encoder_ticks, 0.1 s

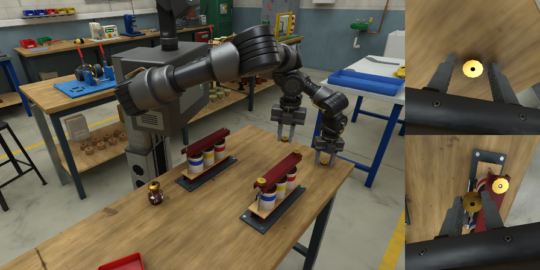R joints 113 -1 -110 92 -69 23 -87, 500 -1 220, 0 0 -100, 100 1 0, 27. L joints 86 7 -123 43 -63 21 56, 665 212 14, 0 0 -100, 97 25 0, 50. Torso joints 759. Base. Camera 556 -840 695, -36 79 -49, 92 40 -3
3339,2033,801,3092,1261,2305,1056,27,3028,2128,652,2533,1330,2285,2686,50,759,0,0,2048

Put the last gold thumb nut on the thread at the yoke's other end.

3339,2033,801,3091,1261,2305,1055,13,3028,2126,650,2529,1330,2288,2684,13,759,0,0,2048
